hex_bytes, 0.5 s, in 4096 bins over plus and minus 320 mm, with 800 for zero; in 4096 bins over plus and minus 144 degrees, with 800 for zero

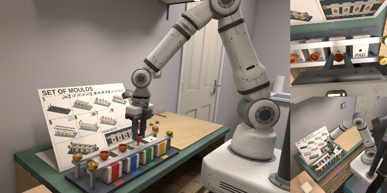R -7 302 785, 0 100 0, 64 0 77, 31. Base. Camera 1286, 1 18 98, 100 -6 0

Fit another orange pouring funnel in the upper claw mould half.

7FE7FC835800800800BE4800800800
